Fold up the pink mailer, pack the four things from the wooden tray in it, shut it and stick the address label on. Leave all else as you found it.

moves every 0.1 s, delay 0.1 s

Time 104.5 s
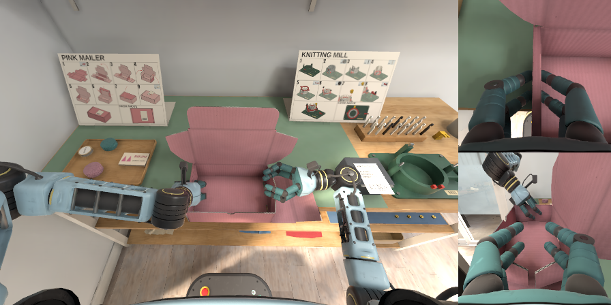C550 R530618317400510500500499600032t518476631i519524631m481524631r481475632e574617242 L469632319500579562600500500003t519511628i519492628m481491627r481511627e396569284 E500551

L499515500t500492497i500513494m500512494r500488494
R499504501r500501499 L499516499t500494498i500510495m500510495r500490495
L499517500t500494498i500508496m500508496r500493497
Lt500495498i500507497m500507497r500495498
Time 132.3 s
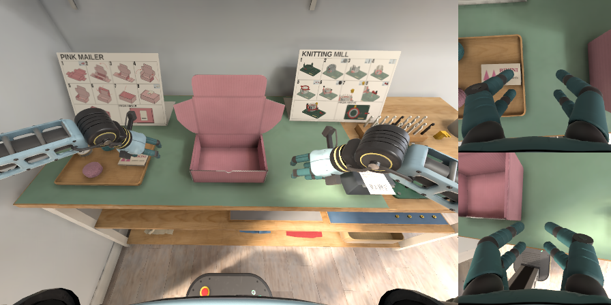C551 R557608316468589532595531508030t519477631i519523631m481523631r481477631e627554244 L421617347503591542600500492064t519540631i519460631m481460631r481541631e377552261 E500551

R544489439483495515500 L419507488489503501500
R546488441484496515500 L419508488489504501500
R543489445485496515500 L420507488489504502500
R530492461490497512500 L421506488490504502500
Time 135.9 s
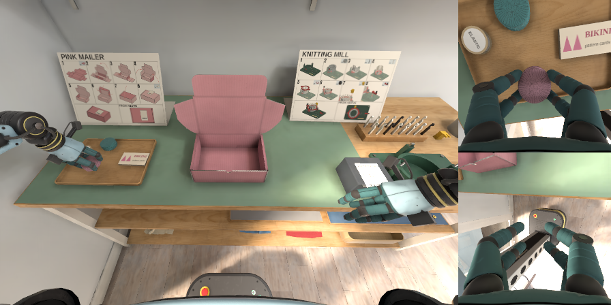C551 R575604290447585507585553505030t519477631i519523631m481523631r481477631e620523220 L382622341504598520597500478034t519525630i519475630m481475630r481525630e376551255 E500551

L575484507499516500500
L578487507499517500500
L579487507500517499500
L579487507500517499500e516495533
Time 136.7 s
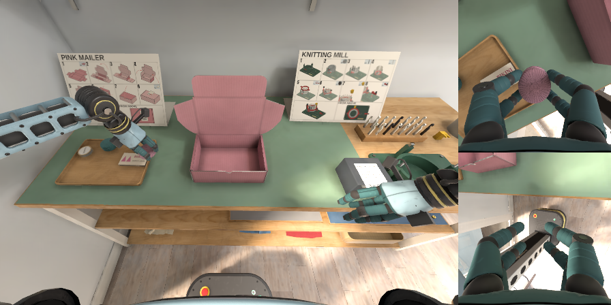C551 R575604290447585507585553505030t519477631i519523631m481523631r481477631e620523220 L436614347511598516581500442034t519525630i519475630m481475630r481525630e386549276 E500551

Re501503499 L579489506500517499500e537495541
L579490505500517499500e542496540
L579492505501517499500e545497537
L579495504501517499500
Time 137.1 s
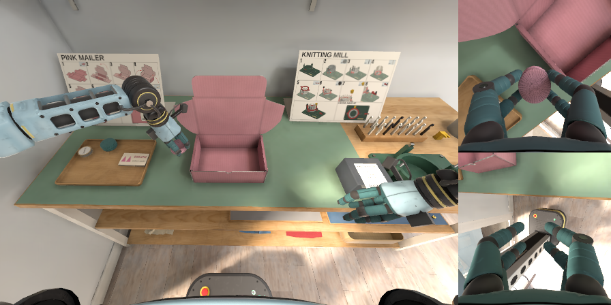C551 R575604290447585507585553505030t519477631i519523631m481523631r481477631e620524219 L463611349515598513568500426034t519525630i519475630m481475630r481525630e399547290 E500551

L579498503501517499500
L579500502501517499500
L578502501501517500500
L577504501501516499500
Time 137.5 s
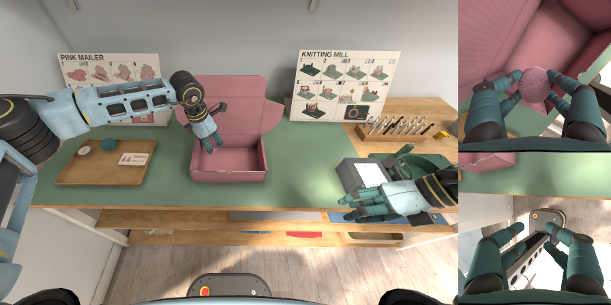C551 R575604290447585507585553505030t519477631i519523631m481523631r481477631e620524219 L491610350517598510551500414034t519525630i519475630m481475630r481525630e419548300 E500551

L571508500501515499500
L560515500501513499500
L544525500501510499500
L528535500501506499500
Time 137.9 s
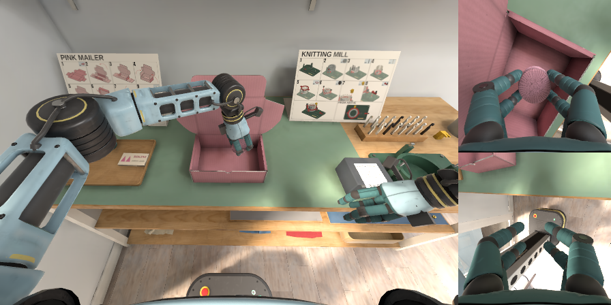C551 R575604290447585507585553505030t519477631i519523631m481523631r481477631e620524219 L513615350518598507537499407034t519525630i519475630m481475630r481525630e439552304 E500551

L514544500
L505550500
L500546500
L498534500
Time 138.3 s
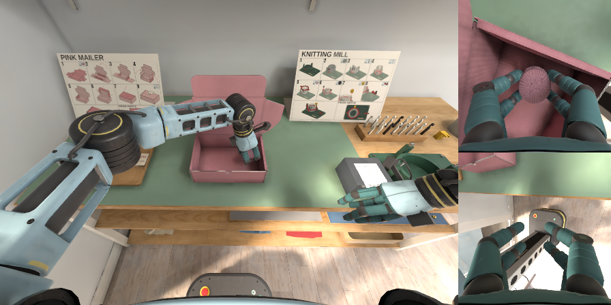C551 R575604290447585507585553505030t519477631i519523631m481523631r481477631e620524219 L517631350519598506534499406034t519525630i519475630m481475630r481525630e446560303 E500551

L497519500501500500500t500496499i500508498m500507498r500492498
Lt500501500i500499500m500501500r500501500
Lt500502500i500498500m500498500r500502500
Lt500504500i500496500m500496500r500504500
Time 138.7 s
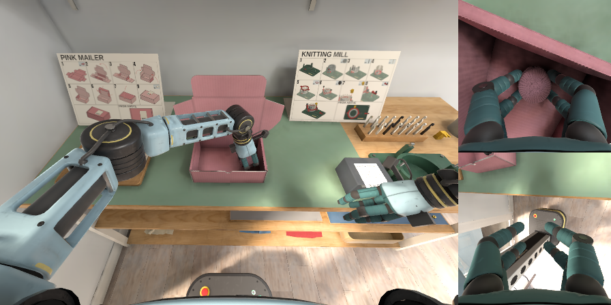C551 R575604290447585507585553505030t519477631i519523631m481523631r481477631e620524219 L517636351519598507534500406038t519527630i519473630m481473630r481527630e447563303 E500551

Lt500510500i500490500m500489500r500510500
L499500499t500513500i500487500m500486500r500513500
Lt500510501i500490501m500490501r500510501
Lt499504501i500495501m500495501
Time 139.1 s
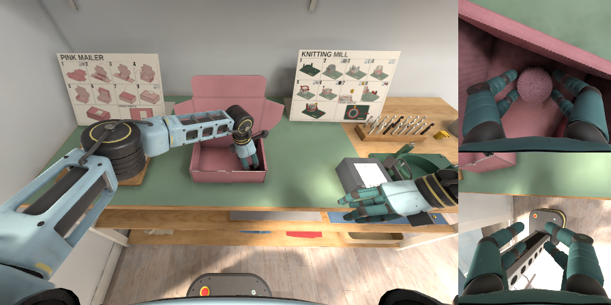C551 R575604290447585507585553505030t519477631i519523631m481523631r481477631e620524219 L517636351519598507534500406060t519539630i519462630m481462630r481538631e446563303 E500551

Lr500501501
hold
Lr500499500
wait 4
L498499499
L497499499
hold
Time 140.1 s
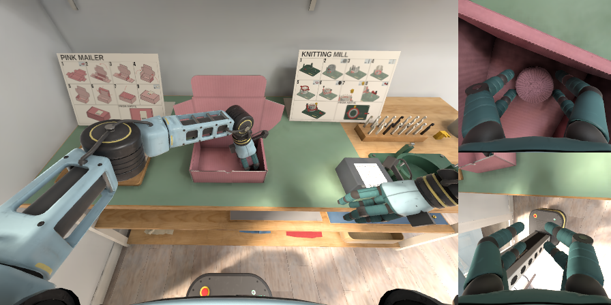C551 R575604290447585507585553505030t519477631i519523631m481523631r481477631e620524219 L517636351519598507534500406062t518539631i519461631m481461631r481539631e446563303 E500551

hold
hold
L500479499
L499459499
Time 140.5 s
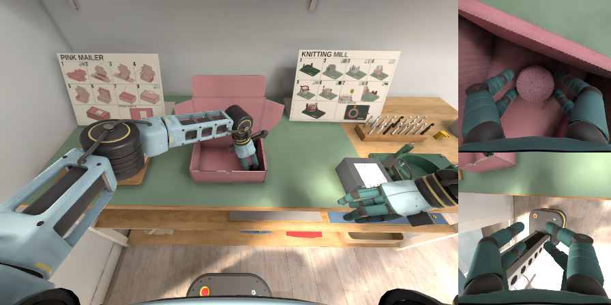C551 R575604290447585507585553505030t519477631i519523631m481523631r481477631e620524219 L516634351519598507534500406062t518539631i519461631m481461631r481539631e446562303 E500551

L494447498500499500500
L488448498500497499500t500502500i500499500m500499500r500502500
L475457498500492499500
L461466498500488499500e459478499
